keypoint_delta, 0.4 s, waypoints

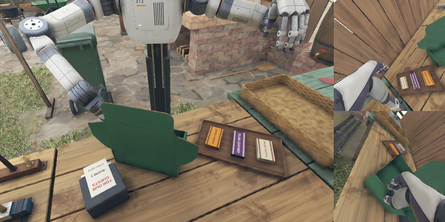R -183 534 468, 0 99 -13, 100 -1 -5, 5, tips 17 35 124, 22 56 126, 4 54 125, -12 51 121, -27 51 109. L 323 197 550, 0 100 0, 3 0 100, 96, tips 15 12 123, 21 -106 124, 4 -106 125, -13 -107 122, -28 -104 102. Base. Camera 605, -1 66 75, 100 2 0

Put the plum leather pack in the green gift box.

R500500501488500500513500500t500491500i500509500m500509500r500511501l500511500 L500500500 B500500500
